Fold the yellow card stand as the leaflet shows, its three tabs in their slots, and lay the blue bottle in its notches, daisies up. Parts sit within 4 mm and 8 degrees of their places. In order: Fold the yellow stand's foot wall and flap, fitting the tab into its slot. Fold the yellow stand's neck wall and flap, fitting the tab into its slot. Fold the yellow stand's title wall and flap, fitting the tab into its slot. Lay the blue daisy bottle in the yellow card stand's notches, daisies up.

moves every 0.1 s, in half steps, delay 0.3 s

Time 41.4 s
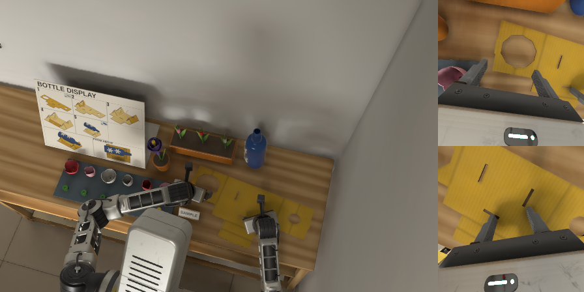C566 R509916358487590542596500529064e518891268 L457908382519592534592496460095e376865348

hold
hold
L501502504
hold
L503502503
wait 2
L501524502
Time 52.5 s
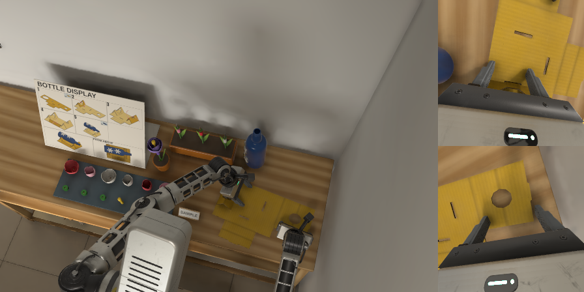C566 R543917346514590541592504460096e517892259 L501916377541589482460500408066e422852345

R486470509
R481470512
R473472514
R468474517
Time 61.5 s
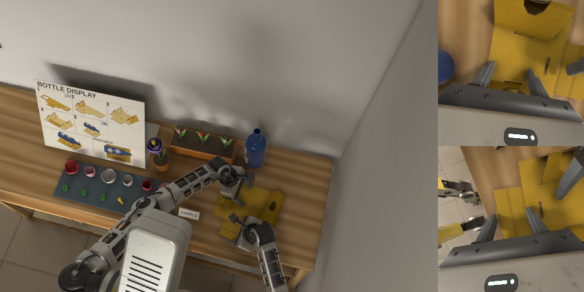C566 R491911342462590522539494592061e527887264 L501916378541589482460500408066e423851345

R513478527
R513482527500500500493
R510496520496500501500
R504510511493500503470
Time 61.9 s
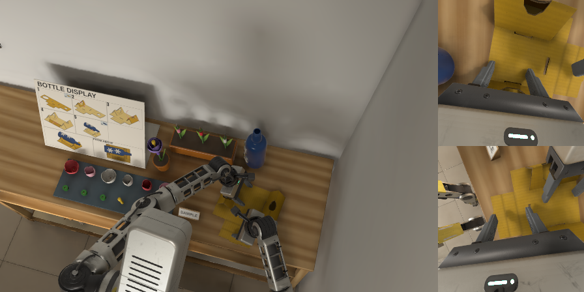C566 R493904347462590523539493592060e529885271 L501916378541589482460500408066e423851345

R501522502491500504500e489504504
R498524494491500505483
R496520491
R496512491496500501496
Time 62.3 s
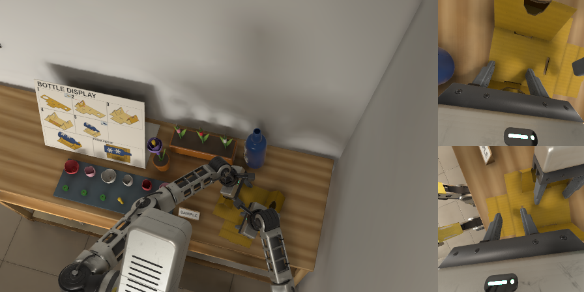C566 R495903351461590521539496592029e529884276 L501916378541589482460500408066e423851345

R494508483489500504500e512496498
R491510476479500508500e520488503
R491520476472500511500e523486509
R492528479471500513500e517486511
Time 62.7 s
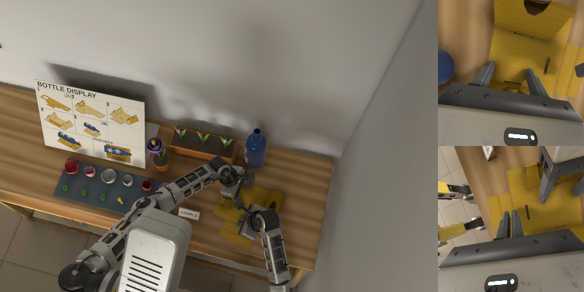C566 R494906349459590517539501592005e527885274 L501916378541589482460500408066e423851345

R496538484473500513500e505494509
R497542493482500509506
R501528504511500496500
R508508514539500483523
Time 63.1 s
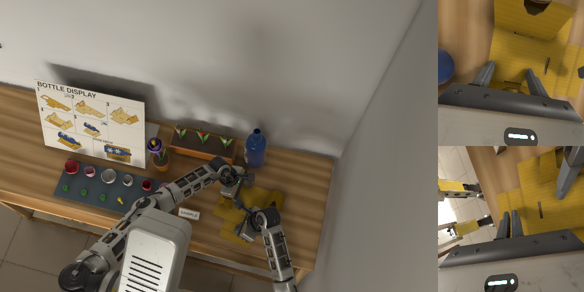C566 R491910344453588501538520590005e531883276 L501916378541589482460500408066e423851345

R512502525548500480500
R515504533540500482522
R513502529524500489500
R511498524507500497503
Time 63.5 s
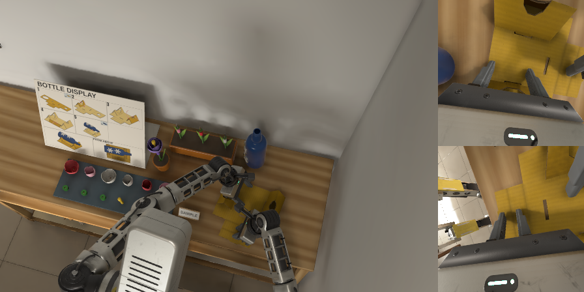C566 R491915343455589506539514591035e532883272 L501916378542589483460501408066e423851345

R506492517
R504486509
R505482509500500500500
R506482511
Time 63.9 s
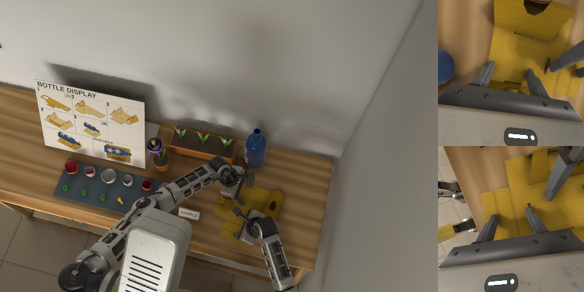C566 R494915349462590523539493592060e533883269 L501916378541589482460500408066e423851345

R506484515
R507486519502500499500
R510490522511500496500
R511494524521500492500
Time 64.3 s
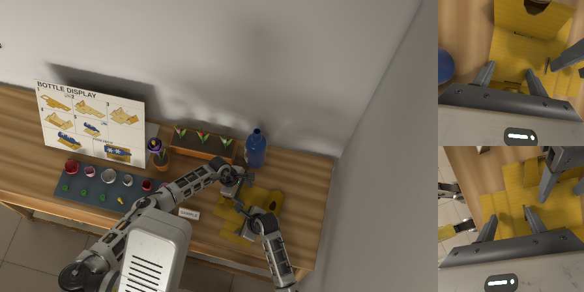C566 R495912351462590523539493592060e534882271 L501916378541589482460500408066e423851345

R510498522527500487500
R510498522531500486497
R507498519532500488500
R506500517530500489491
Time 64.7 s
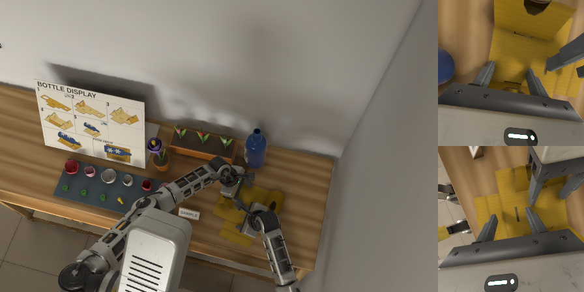C566 R496909355465589530538484591060e534882272 L501916378541589482460500408066e423851345

R505504509522500491500
R503506501513500495489
R499504496
R497504493500500500495
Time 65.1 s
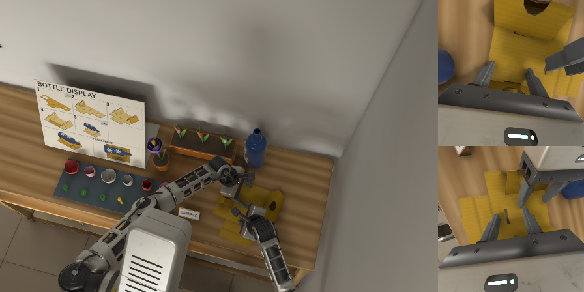C566 R498908359473582550536460585048e535882266 L501916378541589482460500408066e423851345

R495504487498500501500e494506489
R494504483493500503500
R494512489478500509500
R499520496466500513497
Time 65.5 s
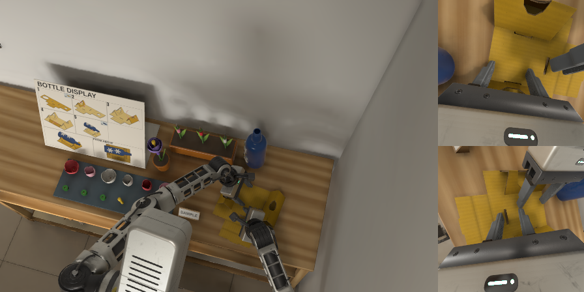C566 R498909358475580555535455582032e534883262 L501916378541589482460500408066e423851345

R494522483469500514500
R488518468478500510497
R492516479487500505500
R501516504493500503500
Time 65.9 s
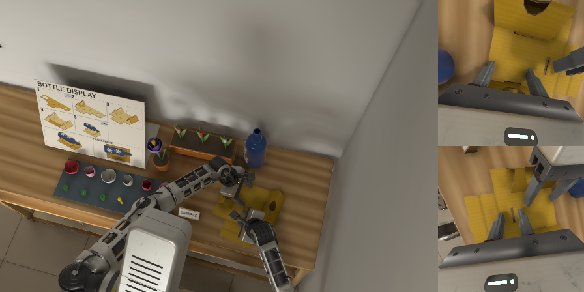C566 R496911355471585543537468587029e534883265 L501916378541589482460500408066e423851345

R509512522491500504500
R513506527486500508500
R510506520473500513500
R505510507463500516497
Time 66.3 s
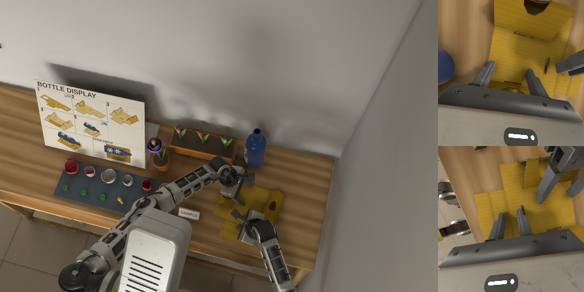C566 R495914352466588533538480590026e534883266 L501916378541589482460500408066e423851345

R497506493470500511500
R494502483483500506496
R495498487494500502500
R499496496502500499500
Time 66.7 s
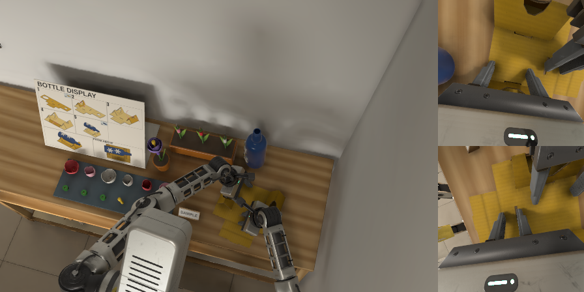C566 R496916355459590517539501592023e533882277 L501916378541589482460500408066e423851345

R501496502
hold
hold
hold
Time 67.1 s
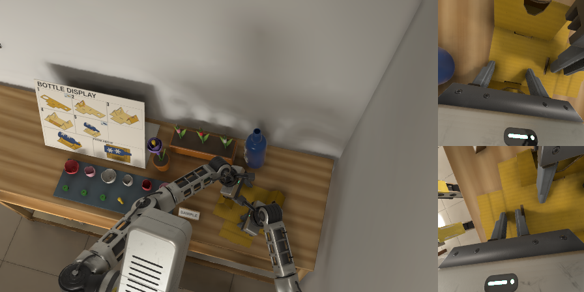C566 R495915352457590511539507592019e532882278 L501916378541589482460500408066e423851345

Re487508499
Re470518499
Re459524499
Re458524501
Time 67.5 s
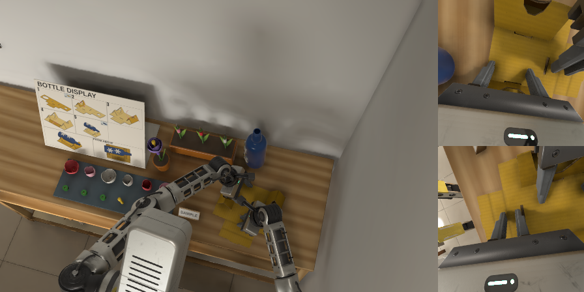C566 R495915353457590511539507592019e533882277 L501916378541589482460500408066e423851345

hold
hold
hold
hold
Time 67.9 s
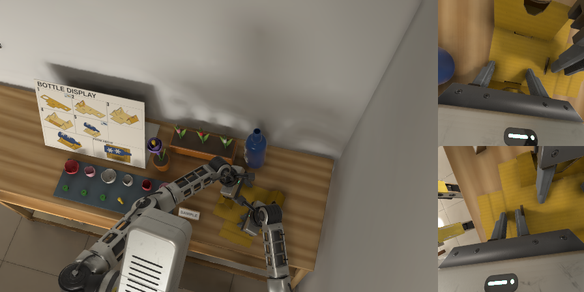C566 R495915353457589511539507592019e525886278 L501916378541589482460500408066e423851345

R500492500507502497503
R499482496512502493516
R494480479512502493500
R486486463509500496515
R481498456509500496500e493512447
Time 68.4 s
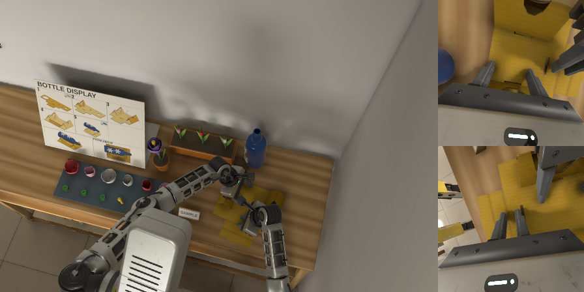C566 R495914352458590514539505592019e524886277 L501916378541589482460500408066e423851345

R482508460507500497510
R486520469
R491528478
R496530489
